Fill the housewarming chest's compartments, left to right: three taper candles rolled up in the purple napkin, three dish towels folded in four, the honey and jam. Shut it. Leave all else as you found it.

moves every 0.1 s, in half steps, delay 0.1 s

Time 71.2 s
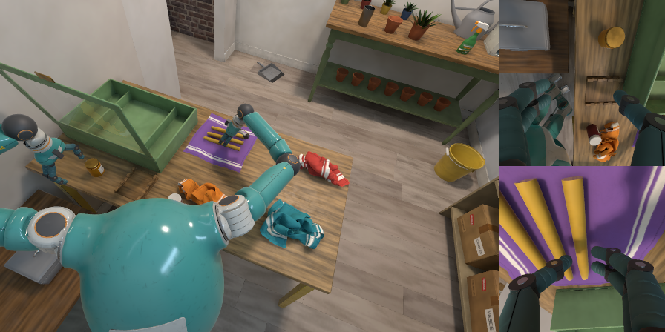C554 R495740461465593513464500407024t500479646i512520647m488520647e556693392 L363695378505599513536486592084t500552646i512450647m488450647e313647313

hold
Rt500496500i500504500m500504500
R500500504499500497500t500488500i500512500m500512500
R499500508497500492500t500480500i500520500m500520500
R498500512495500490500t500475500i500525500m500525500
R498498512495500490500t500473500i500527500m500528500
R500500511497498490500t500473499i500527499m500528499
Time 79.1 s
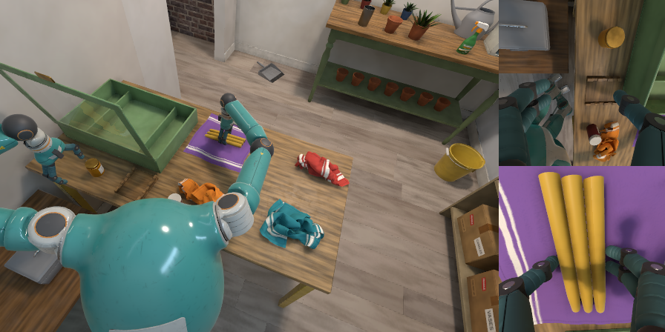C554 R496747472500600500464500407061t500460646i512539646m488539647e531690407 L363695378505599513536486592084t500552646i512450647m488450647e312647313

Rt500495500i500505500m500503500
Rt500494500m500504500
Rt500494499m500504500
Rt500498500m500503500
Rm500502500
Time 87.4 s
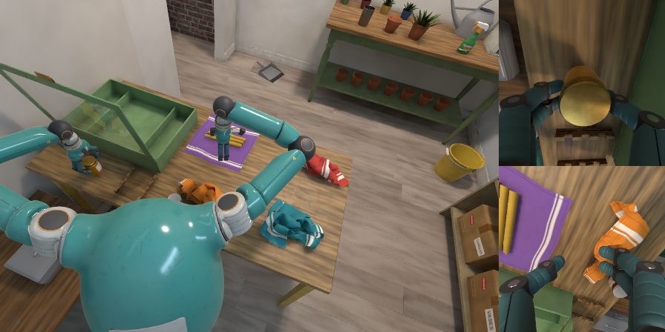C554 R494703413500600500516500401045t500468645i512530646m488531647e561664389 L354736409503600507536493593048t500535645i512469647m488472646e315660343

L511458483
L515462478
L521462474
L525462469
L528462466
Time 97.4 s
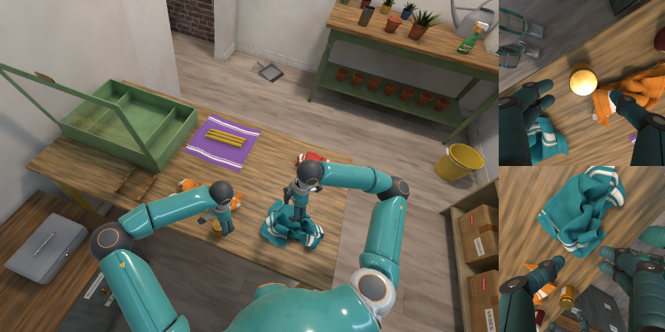C554 R558704353500600500533500406045t500468645i512530646m488531647e630664353 L494720344497600505441494581075t500547646i512454647m488455647e434657302

R443502480 L479454449494526498500
R443504480 L479454449494528498500
R444502479 L481454450494528498500e473472460
R448504480 L482458452494524498500
R466502487 L488474470496514499500
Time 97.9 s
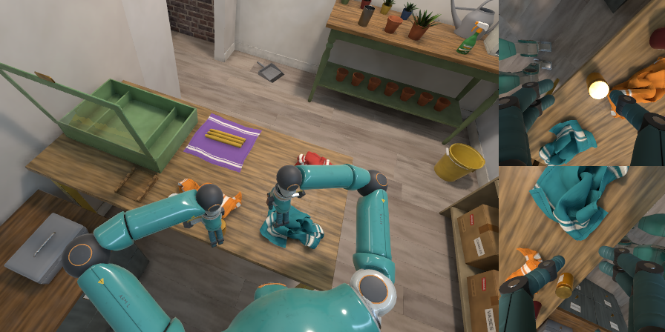C554 R542705347500600500533500406045t500468645i512530646m488531647e615664358 L489708331499600501463499593075t500547646i512454647m488455647e426650292

R489500496500500500500 L495490490
hold
hold
hold
B498498501
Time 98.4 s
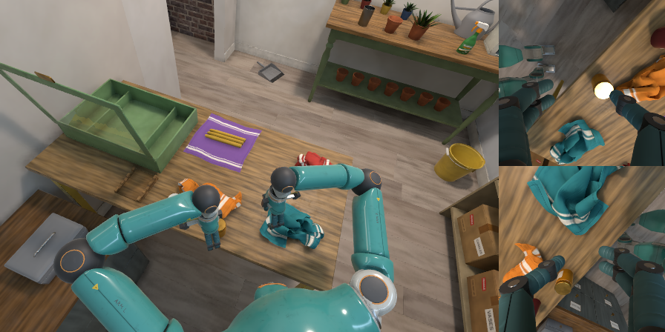C554 R540705346500600500533500406045t500468645i512530646m488531647e610665359 L488705328500600500467500594075t500547646i512454647m488455647e424649289

B495495504
B491491506
B488486509
B484482511
B481479514
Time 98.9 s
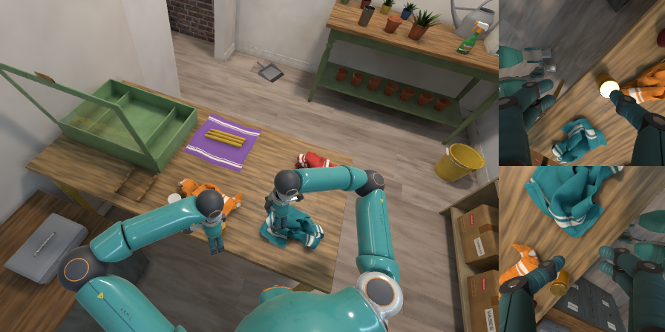C554 R543705344500600500535500406045t500468645i512530646m488531647e613665358 L491705325500600500465500594075t500547646i512454647m488455647e428649285

B478476516
B475473518
B472470519
B470467521
B469465523
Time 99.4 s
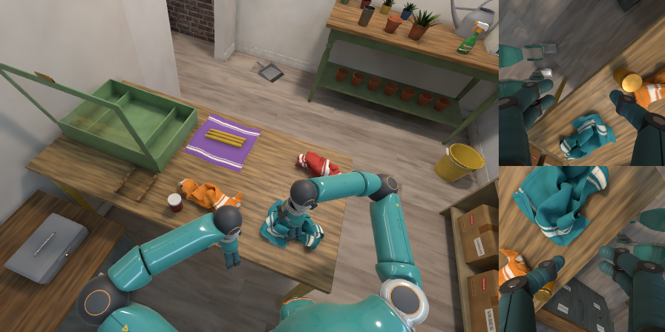C554 R554705336500600500541500409045t500468645i512530646m488531647e623665355 L504705313500600500459500591075t500547646i512454647m488455647e442649270

B468463524
B466462524
B465461525
B464461526
B464460526
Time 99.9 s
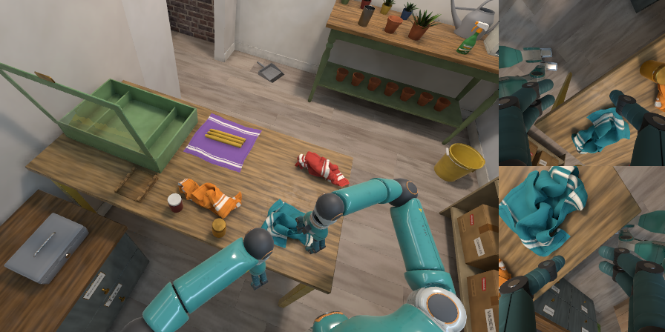C554 R571705326500600500549500413045t500468645i512530646m488531647e637665351 L523705299500600500451500587075t500547646i512454647m488455647e465649251

B465460526
B466461525
B466463524
B467464523
B469466522
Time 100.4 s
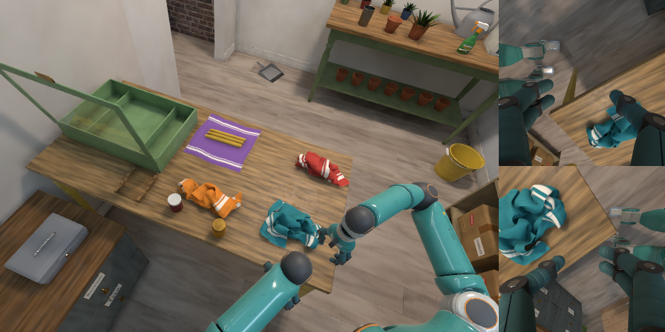C554 R589705318500600500557500418045t500468645i512530646m488531647e653665349 L544705287500600500443500582075t500547646i512454647m488455647e491649233

B472468521
B474471519
B476474517
B479477515
B482480513
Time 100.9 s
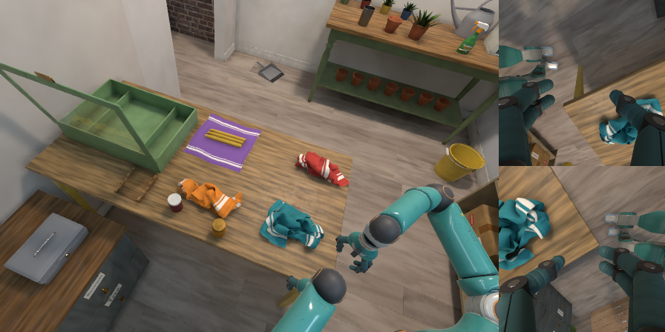C554 R604705313500600500563500422045t500468645i512530646m488531647e665665348 L561705278500600500437500578075t500547646i512454647m488455647e513649220

B485484511
B489488508
B492491506
hold
B499498501
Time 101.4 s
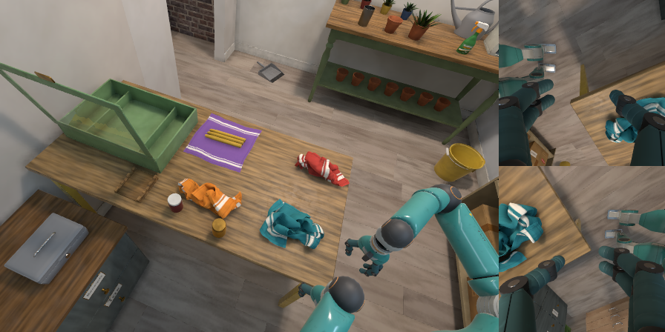C554 R610705311500600500566500425045t500468645i512530646m488531647e671665348 L569705275500600500434500575075t500547646i512454647m488455647e524649215

B500498501
B500496502
B500493503
B501490504
B501488505
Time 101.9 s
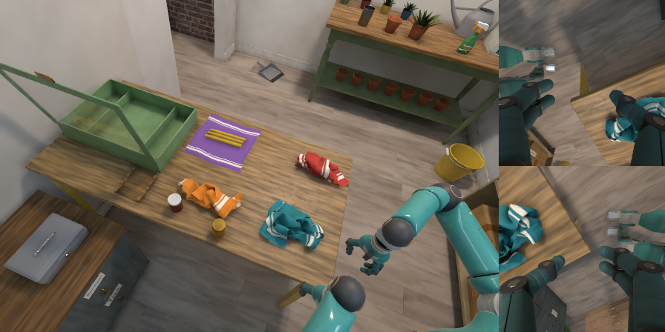C554 R611705312500600500566500425045t500468645i512530646m488531647e672665350 L570705275500600500434500575075t500547646i512454647m488455647e525649215

B501486506
B501484508
B502482509
B502480509
B502478510
